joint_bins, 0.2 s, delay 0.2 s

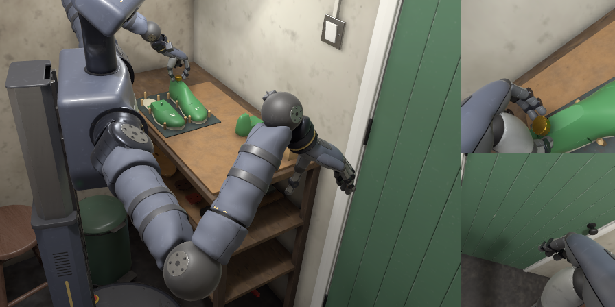R joints 58 76 -19 119 -101 98 -147, 448 -377 321, 0 0 -100, 100 0 0, 96, tips 15 -12 123, 21 106 124, 4 106 125, -13 107 122, -28 104 102. L joints 35 121 -69 111 86 -19 28, 337 603 114, -1 0 -100, -93 -36 0, 30, tips 15 -24 124, 24 -69 126, 7 -69 126, -10 -40 66, -21 -39 60. Torso joints 714. Base. Camera 42 -1061 925, 25 78 -57, 96 -27 5

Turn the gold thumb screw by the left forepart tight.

127 128 128 127 128 127 127 255 128 128 128 128 128 128 128 128 128 128 128 128 128 128 128 140 121 129 137 96 89 188 80 128 128 128 128 128 128 128 128 128 128 128 128 128 128 128 128 128 128 128
